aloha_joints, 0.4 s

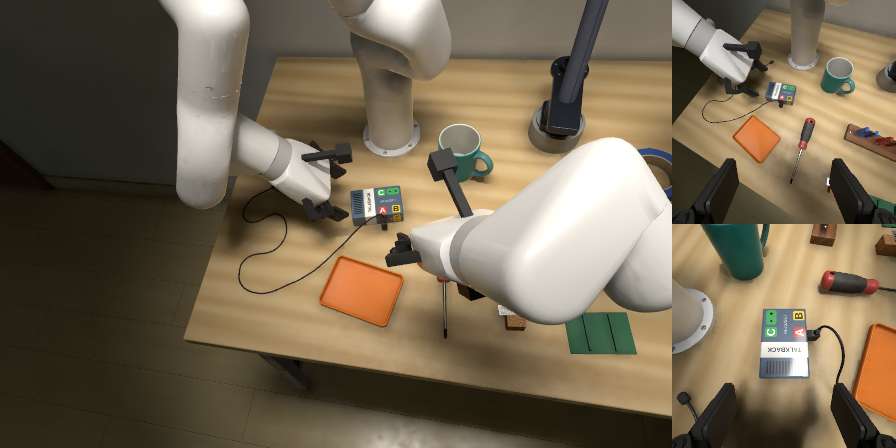R joints -19 24 -22 133 -151 -60 7, 274 -379 859, -19 54 -82, 95 32 0, 89. L joints 32 32 13 72 30 83 -112, 422 -166 1052, -47 -38 -79, -54 84 -8, 87. Camera 714 -129 1615, -43 -27 -86, -29 95 -15
[0.550, 0.565, 0.230, 1.265, 0.527, 1.446, -1.948, 0.98, -0.332, 0.426, -0.376, 2.317, -2.629, -1.055, 0.120, 1.00]

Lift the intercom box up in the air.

[0.550, 0.565, 0.230, 1.265, 0.527, 1.446, -1.948, 0.41, -0.336, 0.494, -0.324, 2.404, -2.535, -0.915, 0.042, 1.00]
